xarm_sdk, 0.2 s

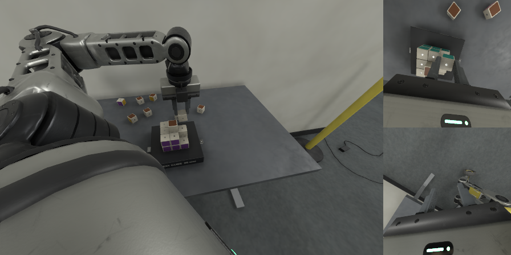R 339 -325 1011, 0 0 -100, -94 -34 0, 51. L 319 338 951, 5 8 -100, 83 -55 0, 30. Base. Head 46 47. Camera 96 57 1247, 48 49 -73, 72 -70 0
right.set_servo_cartesian([339.2, -325.0, 1011.1, -180.0, -0.2, -69.9])
right.set_gripper_position(390)
left.set_servo_cartesian([318.9, 338.0, 950.7, -179.9, -5.5, 56.4])
left.set_gripper_position(235)
base.move(0.0, 0.0, 0.0)
head.move(45.7, 47.0)

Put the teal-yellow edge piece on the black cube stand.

left.set_servo_cartesian([316.8, 337.7, 928.7, -176.2, -4.6, 56.1])
left.set_gripper_position(158)
